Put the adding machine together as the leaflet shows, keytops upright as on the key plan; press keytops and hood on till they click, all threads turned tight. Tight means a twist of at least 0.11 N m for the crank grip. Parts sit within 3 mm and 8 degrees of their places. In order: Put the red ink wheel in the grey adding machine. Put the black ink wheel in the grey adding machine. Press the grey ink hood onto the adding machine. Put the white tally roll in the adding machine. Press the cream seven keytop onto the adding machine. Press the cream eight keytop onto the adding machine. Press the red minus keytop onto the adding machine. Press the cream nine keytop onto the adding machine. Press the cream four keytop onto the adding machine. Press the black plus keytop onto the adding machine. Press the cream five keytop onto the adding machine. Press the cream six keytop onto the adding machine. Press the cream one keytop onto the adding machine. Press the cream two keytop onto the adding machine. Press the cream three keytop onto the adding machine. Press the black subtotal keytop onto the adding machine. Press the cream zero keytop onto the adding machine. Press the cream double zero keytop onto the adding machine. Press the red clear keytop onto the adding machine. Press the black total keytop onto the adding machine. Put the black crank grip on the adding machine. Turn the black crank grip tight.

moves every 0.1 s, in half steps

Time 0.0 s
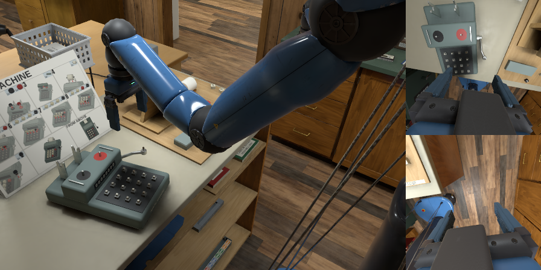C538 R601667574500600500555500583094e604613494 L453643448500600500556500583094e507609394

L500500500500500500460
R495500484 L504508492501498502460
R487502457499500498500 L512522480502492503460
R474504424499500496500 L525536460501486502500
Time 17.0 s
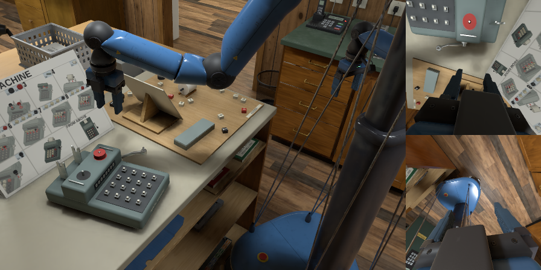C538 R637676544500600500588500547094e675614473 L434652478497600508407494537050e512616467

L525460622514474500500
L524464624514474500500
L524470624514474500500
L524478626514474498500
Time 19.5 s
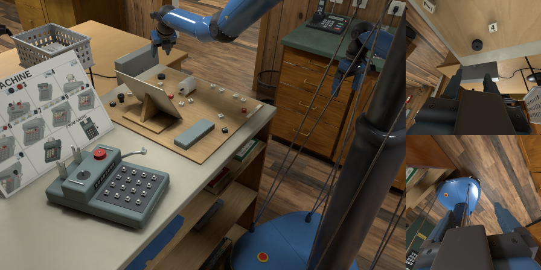C538 R637676544500600500588500547094e675614473 L458669602479587546409500459050e519603514

R500504500 L500504500
R500516500e500518500 L500516500e498516500
R500534500e500536500 L500532500e498534500
R500546500e500542500 L500546498e498542500
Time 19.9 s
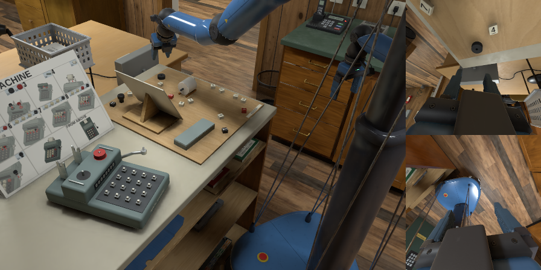C538 R637680544500600500588500547094e675618474 L458673602479587545409500459050e519606514

R500548500e500540500 L500550500e498538502
R500544500e500540500 L500546500e498536502
R500540500e500540500 L500538500e498538500
R500534500e500540500 L500534500e500540500
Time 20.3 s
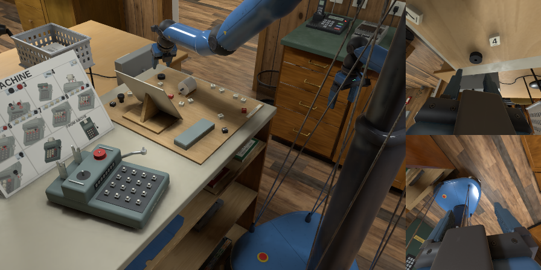C538 R637691544500600500588500547094e675626474 L458684602479587545409500459050e518615514

R500524500e500540498 L500524500e502542498
hold
hold
hold
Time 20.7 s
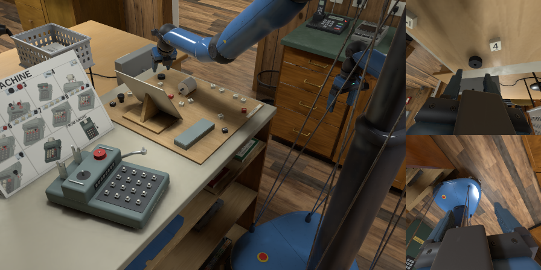C538 R637693544500600500588500547094e675631473 L458687603479587546409500459050e519620514

hold
hold
L500516498
L499530496
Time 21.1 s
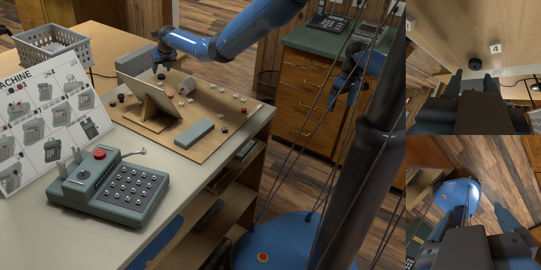C538 R637694544500600500588500547094e675631474 L458689602479587545409500459050e518620514

L500532498
L500528500
L500520500
L500508500
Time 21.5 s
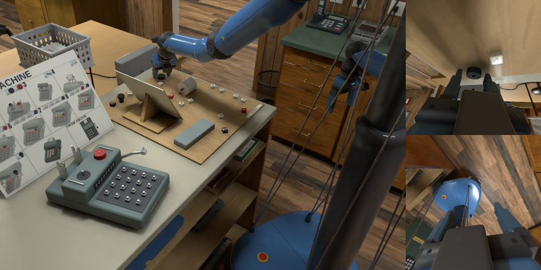C538 R637694544500600500588500547094e675631474 L458695602479587545409500459050e517618516

hold
hold
L500500500500500498460
L500500500500500498460
L500500500500500500460
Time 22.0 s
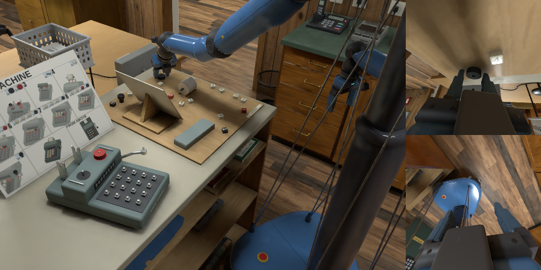C538 R637694544500600500588500547094e675631474 L458695602480587545409500459035e516617516

L502500498500500500460
L502500500500500500490
L500500500500500500490
L500500500500500500490
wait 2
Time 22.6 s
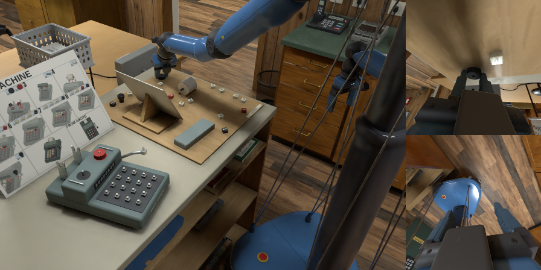C538 R637694544500600500588500547094e675631474 L458695602480587545409500459031e517618516

hold
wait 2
L500486500
L500472498
L497456484
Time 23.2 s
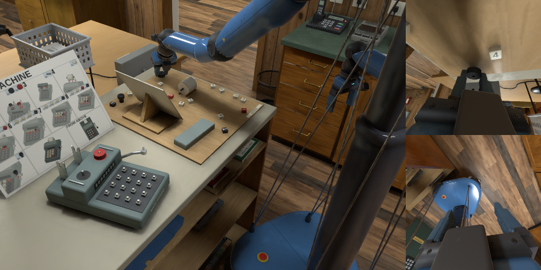C538 R637694544500600500588500547094e675631474 L458690602480587545409500459031e518619515

L492442465500502500500
L488430437
L485422415500504502500
L483420404500506502500
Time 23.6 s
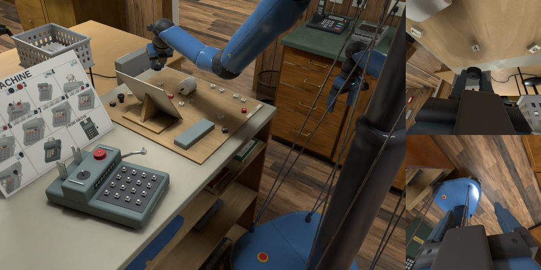C538 R637694544500600500588500547094e675631474 L455674587480586546408499461031e522629503

L482422402
L480424400500504500500
L480428398500506502500
L479432396498506502500
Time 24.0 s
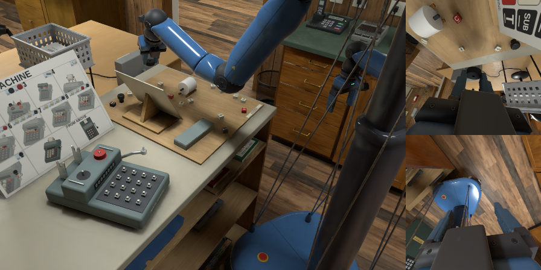C538 R637694544500600500588500547094e675631474 L451658564480586548407498464031e523634492

L477434392498506500500
L476440388500506500500
L476446386
L474454385500504500500
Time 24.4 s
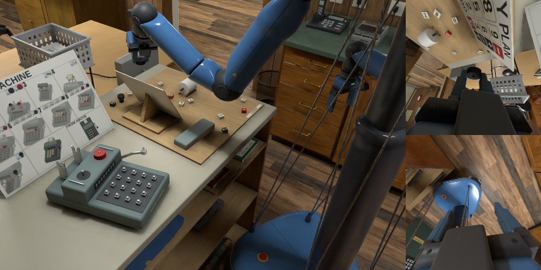C538 R637694544500600500588500547094e675631474 L447645539481585548406497467031e521635483

L471464381500506500500
L471476379500506502500
L468486377
L468498375498504500500
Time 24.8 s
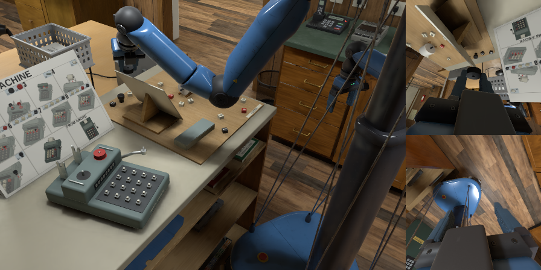C538 R637694544500600500588500547094e675631474 L440640512482585549404496471031e517635473

L468508375
L468520377500504500500
L469528379500504500500
L469534381500504498500
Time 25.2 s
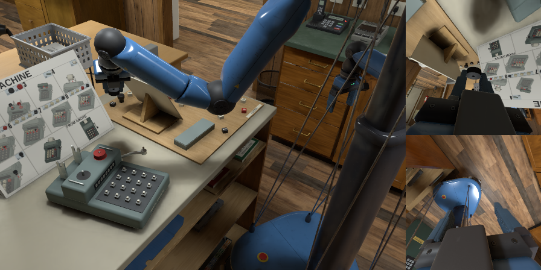C538 R637694544500600500588500547094e675631474 L434645485484585550403497474031e514634463

L471538381498504498500
L471538381498504498500
L473540383498504498500
L473540383498504498500
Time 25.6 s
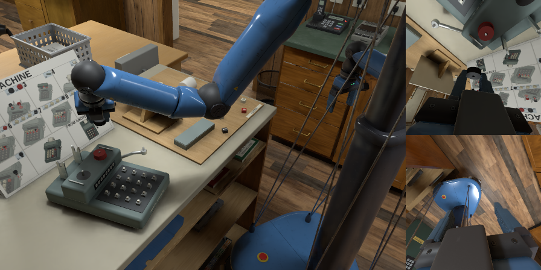C538 R637694544500600500588500547094e675631474 L428654459487585550403499478031e509630452

L473540383498504498500
L474538385496504499500
L477536390496504499500
L482530412
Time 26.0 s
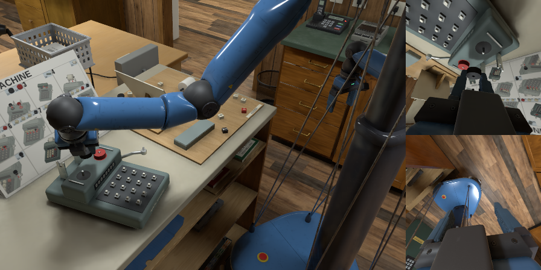C538 R637694544500600500588500547094e675631474 L423662437490586550402500481031e502622440

L488522437498500498500
R502500500 L493518469
L497518492
L500514502
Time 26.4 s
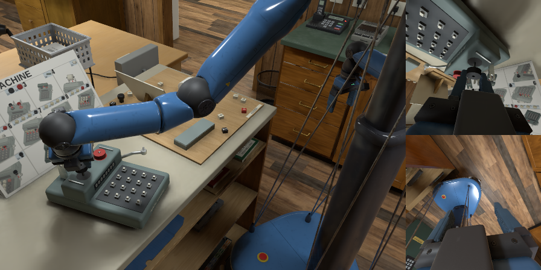C538 R637694544500600500588500547094e675631473 L422667428491586550402500481031e499617435

L500508502
hold
hold
hold
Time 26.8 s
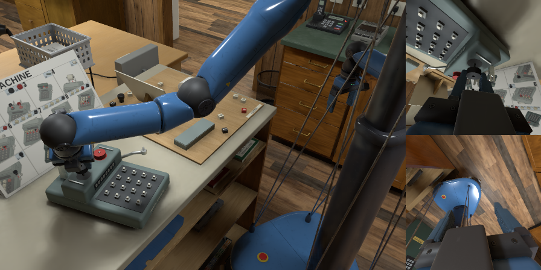C538 R637694544500600500588500547094e675631473 L422668428491587549402500481031e499617436

L500504500
L500510502
L500514502
L500518500
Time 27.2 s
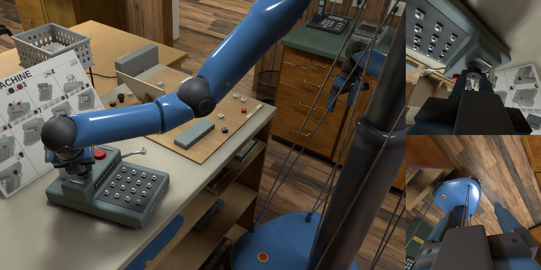C538 R637694544500600500588500547094e675631473 L422670428491587549402500481031e499617436

L500518500
L500514500
L500510500
L500508500
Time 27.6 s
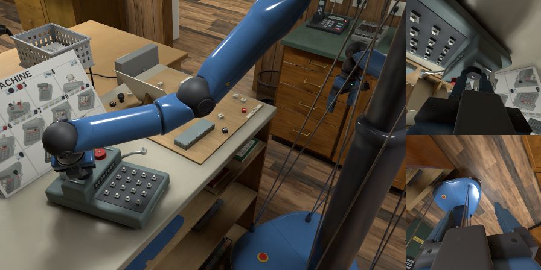C538 R637694544500600500588500547094e675631473 L422673428491586549402500481031e499617436

hold
hold
hold
L502502500500500500510
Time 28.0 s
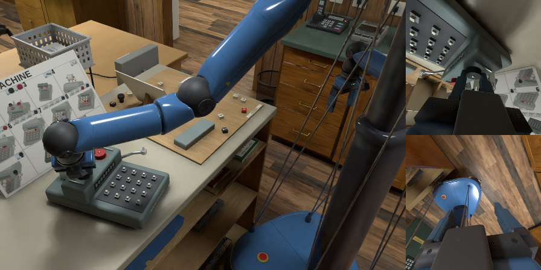C538 R637694544500600500588500547094e675631473 L422673428490586549402500481031e498617435

L502500500500500500506
hold
L500500500
hold
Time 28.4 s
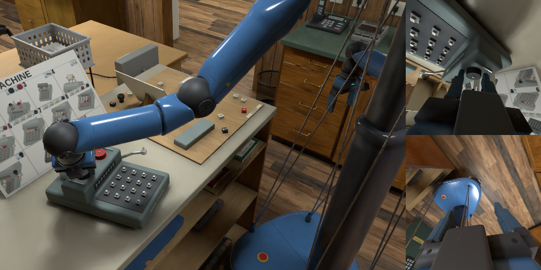C538 R637694544500600500588500547094e675631473 L422673428490586549402500481038e499617436

hold
hold
hold
L500486500
L503470504500500500536
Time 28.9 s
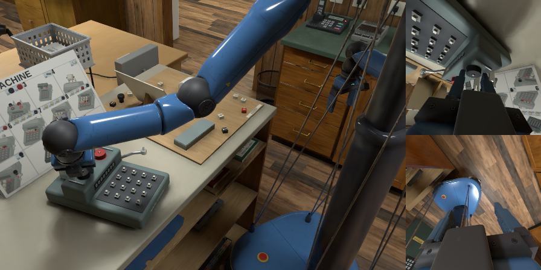C538 R637694544500600500588500547094e675631473 L422671428490587549402500481037e499617436

L514460514496504503500
R500500500 L531458528495508505500
L555474550489514510500
L574494569484522515500
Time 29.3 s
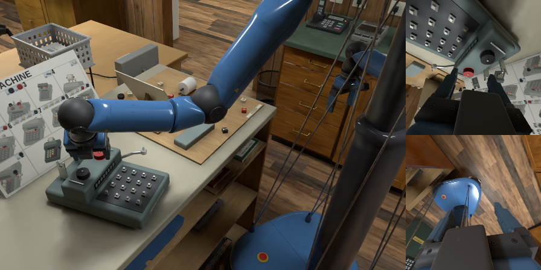C538 R637694544500600500588500547094e675631473 L431664437489589544401493489073e506626441

L586510580482526515500
L590518583480528515500
L592524583480530511500
L592526583479530507500
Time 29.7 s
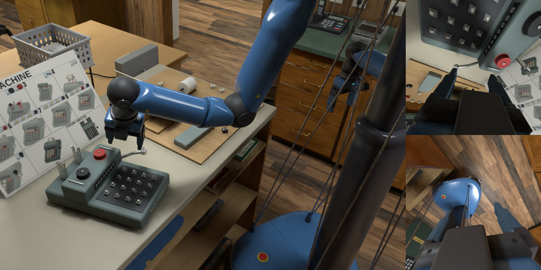C538 R637694544500600500588500547094e675631474 L450668455487594532402483512073e527639456

L592528583478528503500
L592530583478528501500
L590532583480528501500
L590534581482526499500
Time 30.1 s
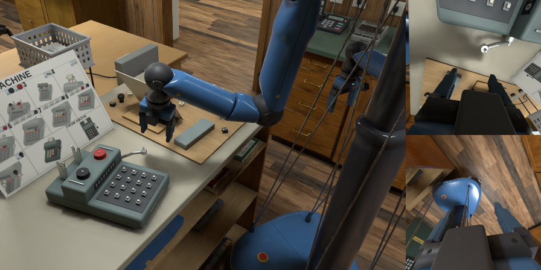C538 R637694544500600500588500547094e675631473 L470675473491598518408485535073e548644464

L590532581481528497500
L589532579481528495500
L585532578483528493500
L581530574485526492500
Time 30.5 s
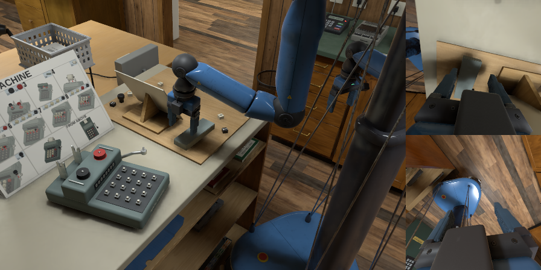C538 R637694544500600500588500547094e675631473 L489682491497600504417495555073e563644463

L564528561489518494500
L543524544495510495500
L522518525499506496500
L506510509
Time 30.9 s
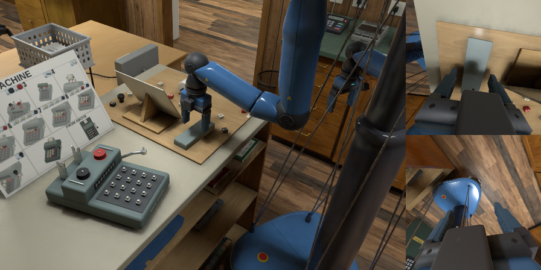C538 R637694544500600500588500547094e675631473 L497687499500600500421500562073e565644460

L500504502
hold
hold
L498516500500498500500
